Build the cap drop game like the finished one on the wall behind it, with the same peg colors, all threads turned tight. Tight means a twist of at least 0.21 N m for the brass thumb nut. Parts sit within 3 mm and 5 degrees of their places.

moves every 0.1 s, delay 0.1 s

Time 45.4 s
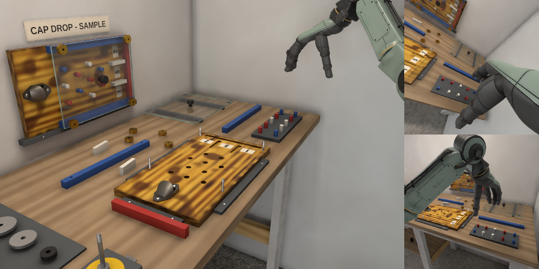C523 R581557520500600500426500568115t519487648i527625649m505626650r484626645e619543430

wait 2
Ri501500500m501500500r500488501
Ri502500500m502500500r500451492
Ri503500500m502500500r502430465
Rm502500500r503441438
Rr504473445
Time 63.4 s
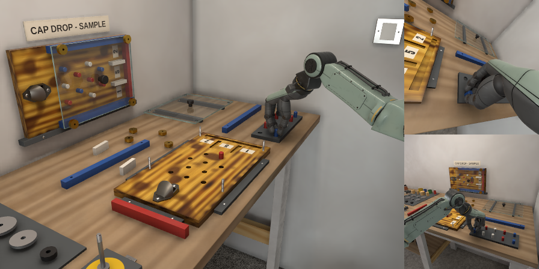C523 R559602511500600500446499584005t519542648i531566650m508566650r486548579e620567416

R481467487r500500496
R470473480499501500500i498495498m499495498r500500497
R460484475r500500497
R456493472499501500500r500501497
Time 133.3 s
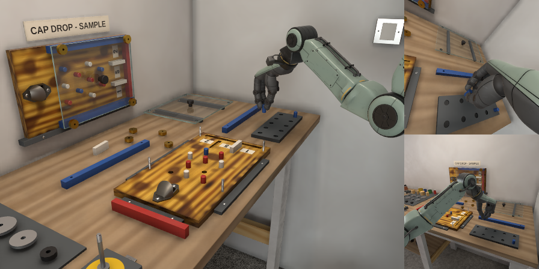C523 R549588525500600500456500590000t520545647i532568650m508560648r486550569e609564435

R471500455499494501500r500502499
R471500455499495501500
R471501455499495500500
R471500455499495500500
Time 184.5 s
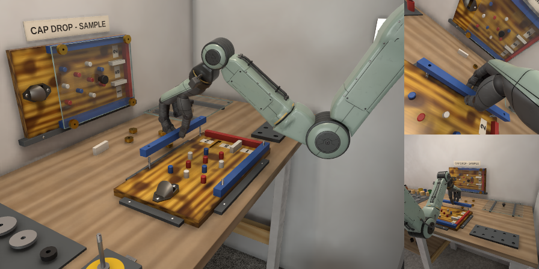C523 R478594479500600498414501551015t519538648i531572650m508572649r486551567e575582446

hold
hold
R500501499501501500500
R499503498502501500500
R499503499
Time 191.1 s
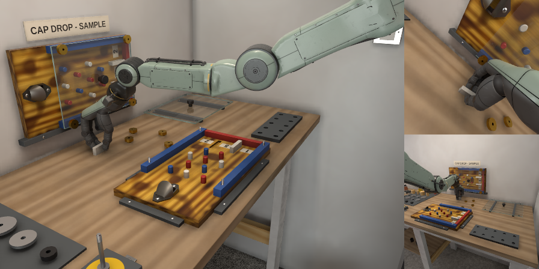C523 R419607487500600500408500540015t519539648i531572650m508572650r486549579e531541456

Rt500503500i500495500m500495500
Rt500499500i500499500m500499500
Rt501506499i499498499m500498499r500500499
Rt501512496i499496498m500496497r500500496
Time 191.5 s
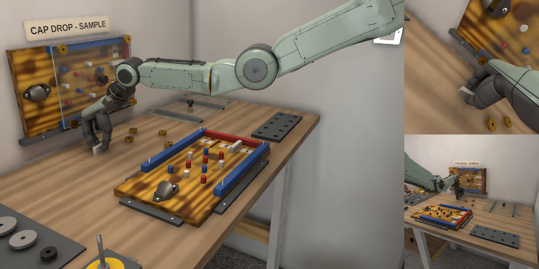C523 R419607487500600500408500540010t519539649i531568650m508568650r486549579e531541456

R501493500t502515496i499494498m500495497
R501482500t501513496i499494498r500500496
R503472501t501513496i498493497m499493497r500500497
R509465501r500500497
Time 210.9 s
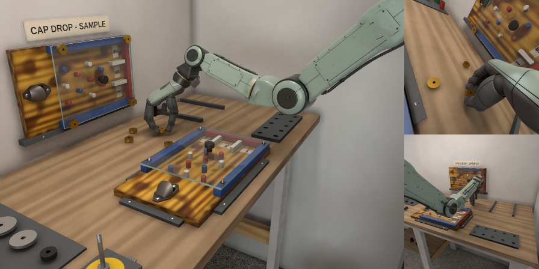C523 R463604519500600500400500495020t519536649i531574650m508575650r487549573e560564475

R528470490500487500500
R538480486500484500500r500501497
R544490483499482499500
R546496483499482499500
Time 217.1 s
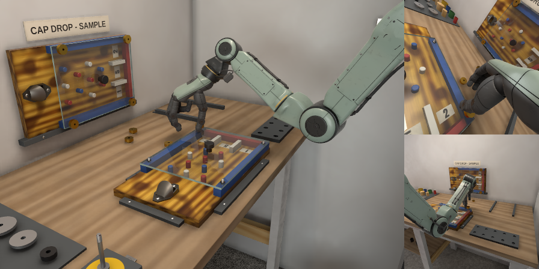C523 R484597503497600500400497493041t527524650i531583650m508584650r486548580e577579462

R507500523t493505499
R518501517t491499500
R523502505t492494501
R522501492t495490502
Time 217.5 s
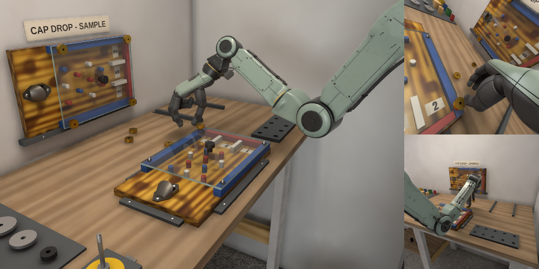C523 R487597511497600500400497494025t520539647i531583650m508584650r486548580e577577466

R515501482t499487502
R505502476t505486502
R491501477
R481500485t512501501
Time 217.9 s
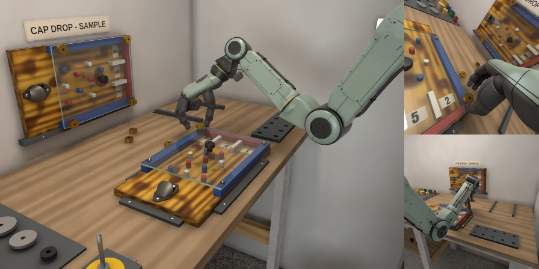C523 R492597504497600500400497494045t511520649i531583650m508584650r486548580e581580462

R477500499t509507500
R480501512t505511500
R490500520t500512499
R502500524t496509499
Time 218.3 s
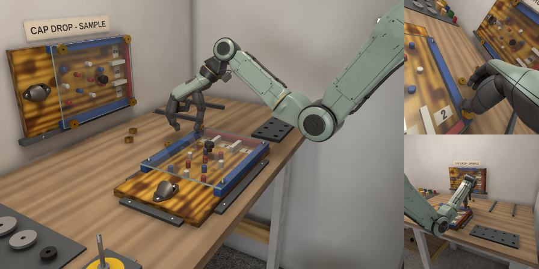C523 R483597504497600500400497494039t529526649i531583650m508584650r486548580e576578463

R514500520t493502500
R522501511t491496501
R523502498t491492501
R520502486t494485503
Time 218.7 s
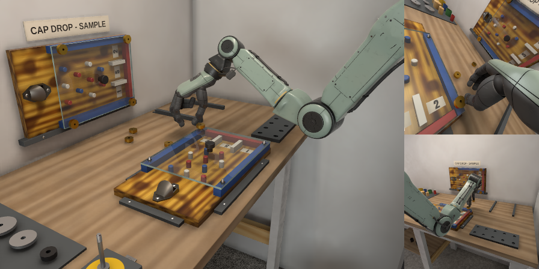C523 R488597511496600500400496494021t520543646i531583650m508584650r486548580e577577466

R510502478t499481504
R499503475t504479504
R488506480t508483503
R480509490t513491503
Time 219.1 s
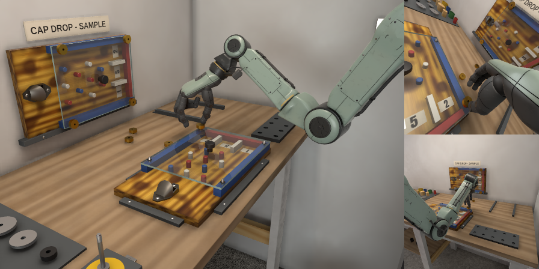C523 R490595504496600501400496493040t504525647i531583650m508584650r486548580e580580462

R479509504t516498502
R484508514t521509502
R495509518t521519501
R506509519t515527500
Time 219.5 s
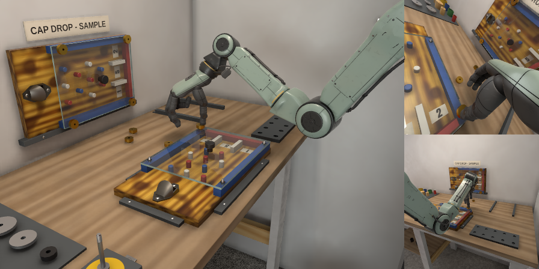C523 R484595507499600501400499493061t519504649i531583650m508584650r486548580e575577465

R514509511t508531499
R519510503t504530497
R521510493t501525497
R519510487t499519497
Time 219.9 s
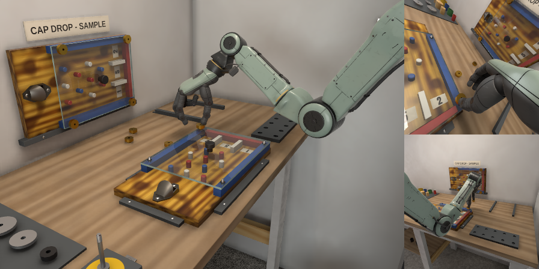C523 R491595510498600500400498493036t530529649i531583650m508584650r486548580e577577466

R511509489t498511498
Rt498504499
Rt498499501
Rt498495501
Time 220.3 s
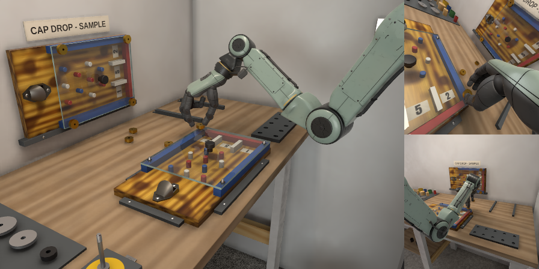C523 R495595507497600500400497493023t523542646i531583650m508584650r486548580e582580463

R499506498t499493502
R500500499t499491502
R500495500t499489503
R500501500t499489502
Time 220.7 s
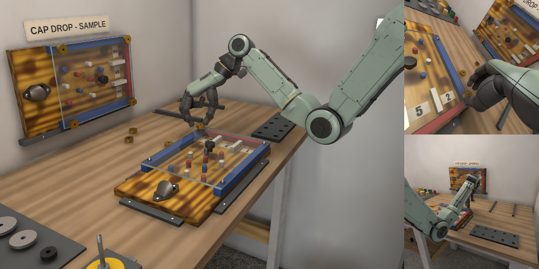C523 R495595507497600500400497493029t521536648i531583650m508584650r486548580e582580463

R501509500
R501509500t499498500
R500503500
hold
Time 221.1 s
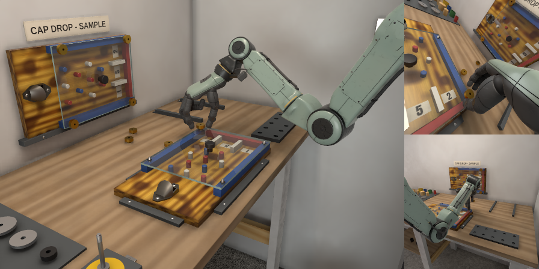C523 R495597507497600500400497493036t519528649i531583650m508584650r486548580e583581462

hold
R496500500
R492500499
R489500491
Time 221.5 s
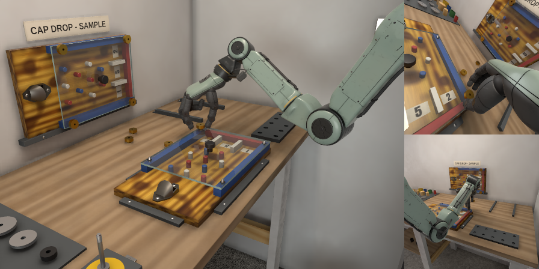C523 R494597507497600500400497493037t519528649i531583650m508584650r486548580e583581463

R488500485t501502500
R483500488t502506499
R478500495t502508499
R480499507t500510499
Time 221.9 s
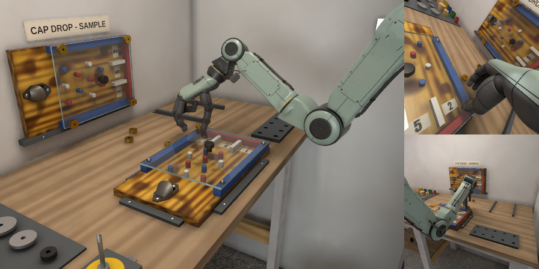C523 R489597502497600500400497494042t522522649i531583650m508584650r486548580e580580461

R486500518t497509498
R497500524t494506499
R509500522t493500499
R518500513t494496501
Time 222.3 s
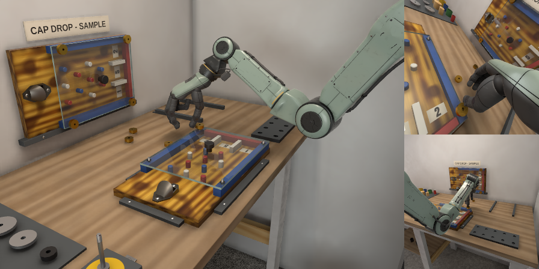C523 R484597508497600500400497494028t522537647i531583650m508584650r486548580e575577465

R522501503t496493501
R520502492t499490502
R514502483t501490502
R503501478t505491502
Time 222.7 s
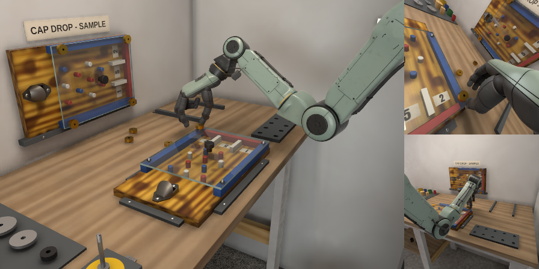C523 R492597509496600500400496494034t513531648i531583650m508584650r486548580e580579465

R491500479t507497501
R482500487t508501501
R478501497t506506500
R481500509t503510499
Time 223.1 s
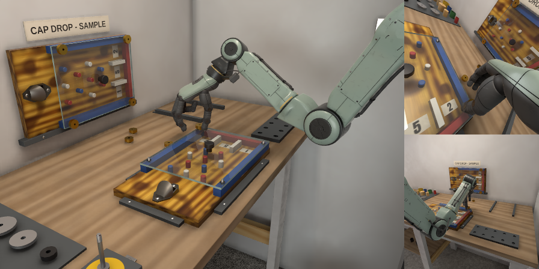C523 R488597502497600500400497494047t521517650i531583650m508584650r486548580e580580461

R486500519t498514498
R497500526t494511498
R508500528t488507499
R520501519t490500500
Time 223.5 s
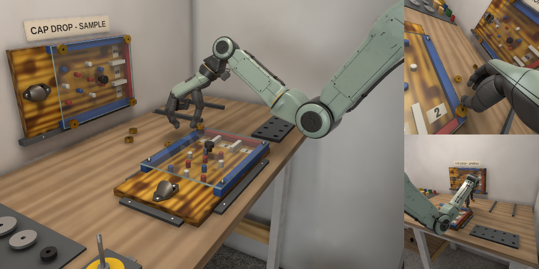C523 R484597509497600500400497494029t526536647i531583650m508584650r486548580e575577465

R528501504t493496501
R526500488t497495501
R518499481t500496501
R509500487t502497500
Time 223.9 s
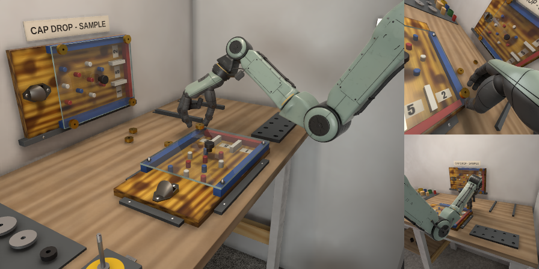C523 R494597509496600500400496494034t517531648i531583650m508584650r486548580e581580465

Rt502498500
hold
hold
R498501500500503498500
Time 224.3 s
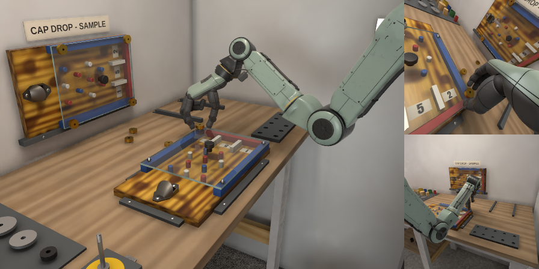C523 R496597507497600500400497494036t519529648i531583650m508584650r486548580e583581462

R496502500500505497500t500501500i500499500m500498500
R497501500500504498500t500505500i500496500m500494500
hold
Rt500504500i500496500m500494499
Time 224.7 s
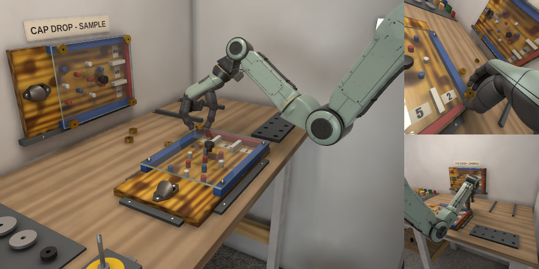C523 R495598507500600500400500499031t519531649i531581650m508580650r486548580e582581462

R500500500t500499500i500496500m500494500
Rt500498500i500496500m500495500
Ri500496500m500495500
Ri500496500m500494500
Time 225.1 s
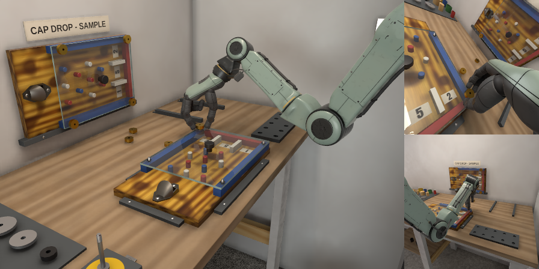C523 R495598507499600500400499499025t519530649i530576650m508574650r486548580e582581462

Ri500496500m500499500
Ri500496500
Ri500495500
Rt500507499i500498499m499495498
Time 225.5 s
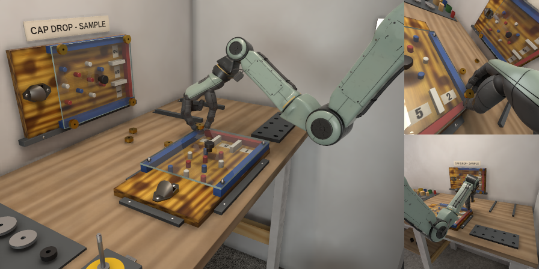C523 R494598507499600500400499499024t519530649i531572650m508573650r486548580e582581462

Rt501517496i499494497m499490496r500500497
Rt502526492i498489495m499486494r500500496
R501500500500501500500t502523493i498489496m499488495
R500500500500508500500t502517496i498492498m500490496r500500497
R500500500500515499500t503519495i498490497m500489495r500500497
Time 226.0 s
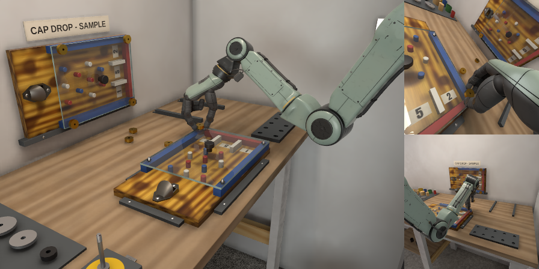C523 R495598507500600500400500499019t519533648i531572649m508571650r487548576e582581462

R500500500500519500500t504523493i498490496m499487494r500500497
R500500500500520500500t505525492i498489495m499486493r500501497
R501500501500520500500i498490496m499485493r500501497
R501500500500519500500r500501497
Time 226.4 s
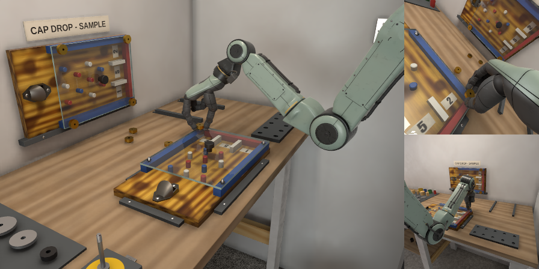C523 R495598507500600500403500525019t517533648i530570649m508572650r487549572e584583458

R501500500500519500500r500501497
R500500500500520500500
R500500500501520499500t508525493r500501498
R501500500501518499500
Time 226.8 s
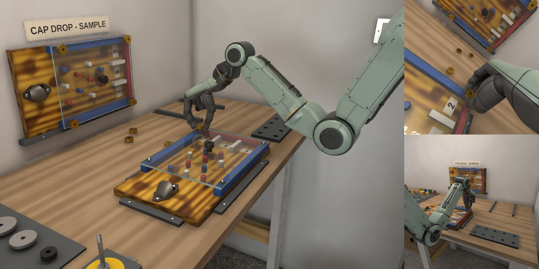C523 R494598507499600499415500552019t515533648i530570649m509573650r486550569e584584454

R501500500500511500500t510525492m498483492r500501499
hold
hold
R501500501500508500500i499493498m497482492
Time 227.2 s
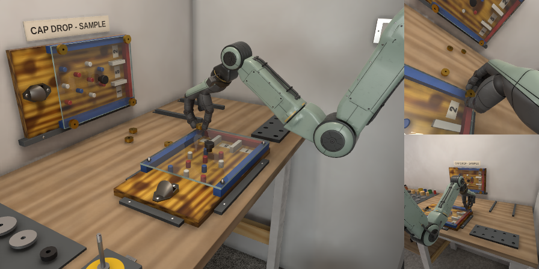C523 R494598507500600500425500566018t518534648i530569648m510573650r486551567e584584452

R501500501500517500500
R501500500500520499500
R501500500500519499500
R501500501499519500500
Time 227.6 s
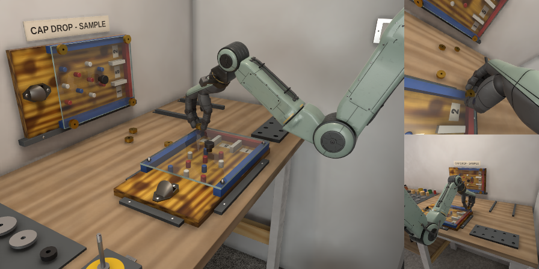C523 R494598507500600500438499579018t518534648i531568649m508574651r486551567e582584450

R501500501499519500500
R501501501500513499500t511526492i499496498m499479490
hold
hold
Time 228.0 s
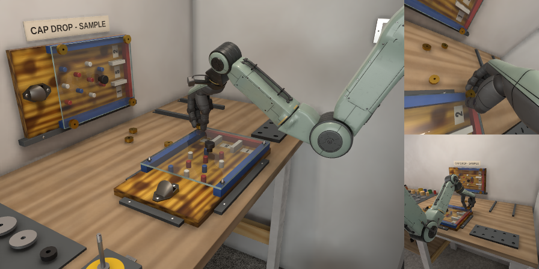C523 R495598507499600500459499591017t516534648i531567648m507572650r486551567e579583449

hold
R500500500499509500500
R499500500499517500500
R499500500500520500500t512525492i498494498
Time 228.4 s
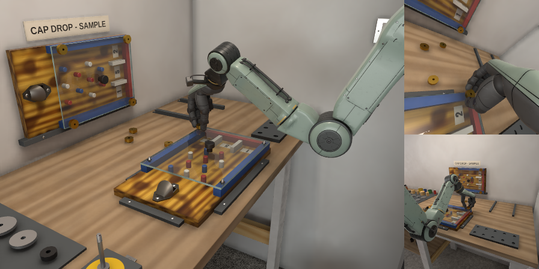C523 R495598507500600500464500593018t516534648i531568648m509573651r486551567e578583449

R500500500500520500500
R501501500500520499500
R502500499500518499500t502522493i499498499m498482491
R503500499499512499500t498518494m498480490
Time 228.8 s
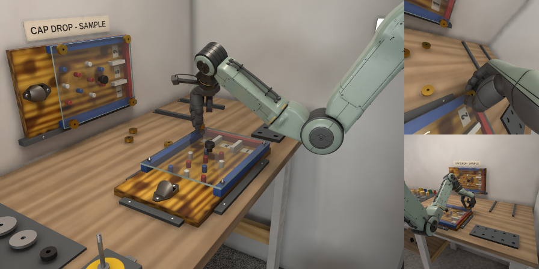C523 R494598507499600501492499600012t527538647i530565648m509573651r486551567e573580449

Rt494512496m498478489
hold
Rt493512496
Rt495510497m496484492
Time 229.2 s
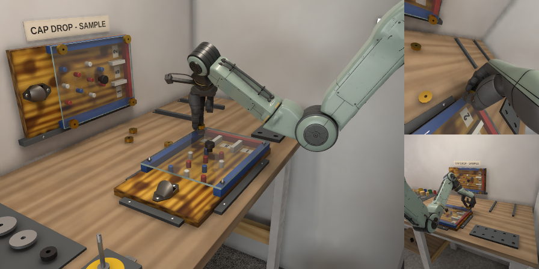C523 R494598508500600500502500600007t530543646i530565647m511573650r486551567e570579450

Rt498504499i500499500m498494498
Rt500500499i500501500m500501500
R503500498500500500500t500499500
R503501498i500501500
Rt499499500m500500499
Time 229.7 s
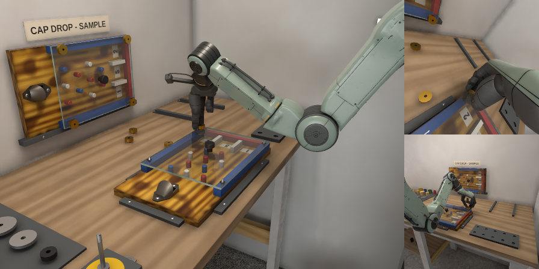C523 R494598508500600500502500600011t531542646i530567648m511575651r486551567e570579449

Rt498497500i500502499m500502499
Rt495491501i500509500m499507499r500499503
Rt491484502i500515501m499512499r500497507
Rt489482502i500517502m497510499r500497508
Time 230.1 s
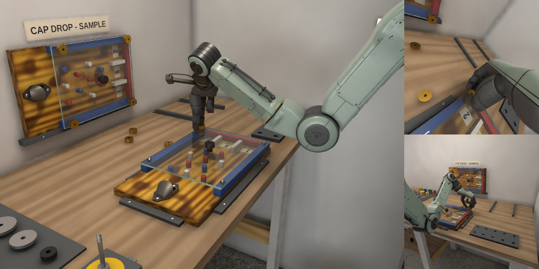C523 R495598507500600500503500600018t529538646i531571648m511578650r486551568e570579449

Rt493491501i500509501m498504500r500498507
Rt497499501i500503501m498499501r500500505
Rt500504501r500500504
Rt500504500m500499500
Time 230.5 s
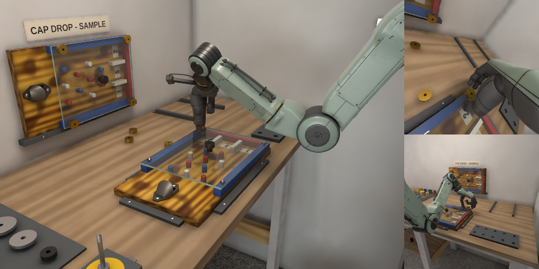C523 R495598507500600500502500600044t519523648i531586649m509587650r487548577e571579449

Rt500504500r500500501
hold
Rt500501500
R500498500t500501500i500499500m500498500
R498489500
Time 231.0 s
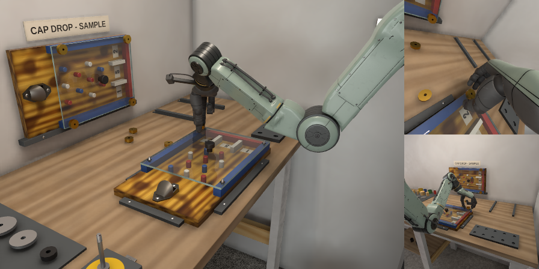C523 R495598507500600500502500600040t519527649i531586650m509586650r487548580e570579449

R494480500500499500500i500499500
R479481500500493500500
R463487499500488500500
R453494499500485500500
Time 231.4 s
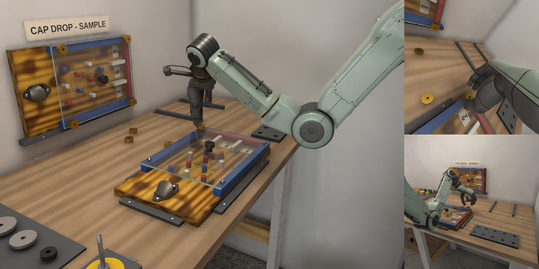C523 R491591507500600500498500600038t520528649i530585650m509584650r487548580e566576451

R448498500500483500500
R447500500500482500500
R447500499500482501500
R447500498500482501500
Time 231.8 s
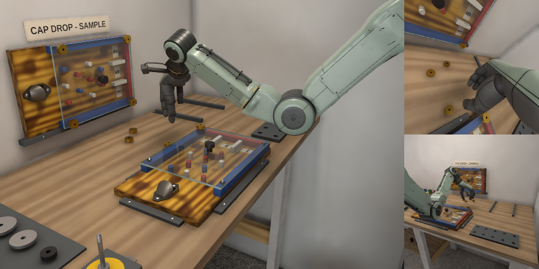C523 R469590507501600500474500596038t520528649i531584650m509584650r487548580e554568453

R447501499500482502500
R451506499500483502500
R458513500500485502500
R472519500500490502500
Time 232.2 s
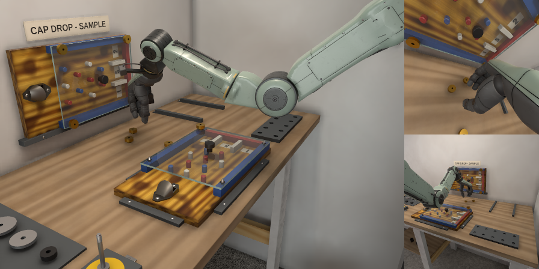C523 R446591506501600500449501586038t520528649i531584650m509584650r487548580e543557456

R487521500
R496514500
R499505500
hold
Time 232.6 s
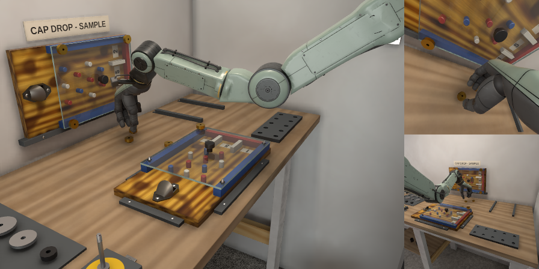C523 R438598506501600500442501581038t520528649i531584650m509584650r487548580e540553457

hold
R499509498500502500500
R498518497500504500500
R498521497500505500500
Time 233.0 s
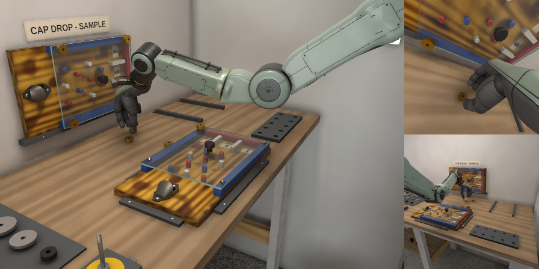C523 R438600506500600500443500582038t520528649i531584650m509584650r487548580e540553457

R499518499500505500500
R500513500
R501508500501501500500t500502500i500499500m500498500
R501504500t500505500i500495500m500495500
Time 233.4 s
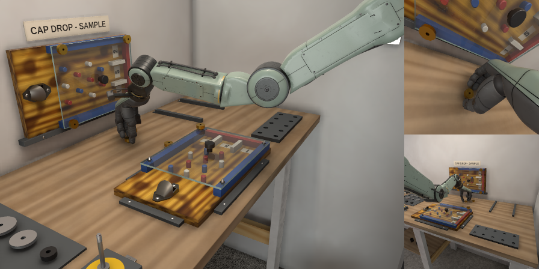C523 R437608505500600499448501585038t520528649i531584650m509584650r487548580e539552456

R500502500t500505500
Rt500506500i500495500m500495500
Rt500506500i500495500m500495500
Rt500506500i500495500m500495500
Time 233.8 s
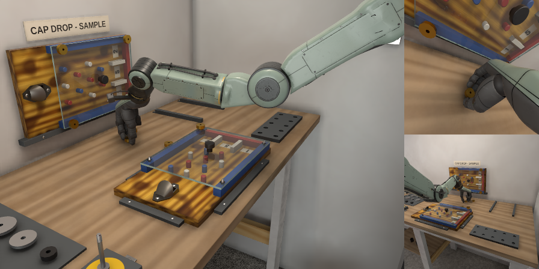C523 R437609505500600500448500586029t519532649i531579650m509579650r487548580e539552456

Rt500506499i500495500m500495500
Rt500502499i500495500m499500500
Rt500506498i500499499m499498499
Rt501511497i499497498m500496498r500501497
